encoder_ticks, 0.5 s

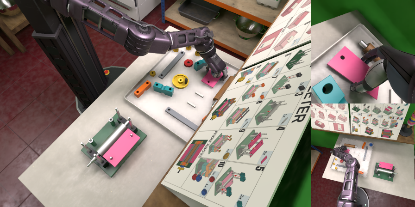R joints 71 23 -98 61 41 -61 89, 640 -164 19, 0 0 -100, 86 -51 0, 59, tips 13 3 105, 20 75 106, 6 75 105, -8 34 56, -18 32 50. Torso joints 669. Base. Camera 489 -757 802, -10 47 -88, 99 13 -4
2854,2312,934,2736,2515,1351,3062,59,13,3,105,20,75,106,6,75,105,-8,34,56,-18,32,50,669,0,0,2048

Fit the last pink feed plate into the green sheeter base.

2868,2323,939,2762,2521,1331,3059,40,14,22,104,20,66,106,5,64,104,-8,34,53,-17,32,47,669,0,0,2048
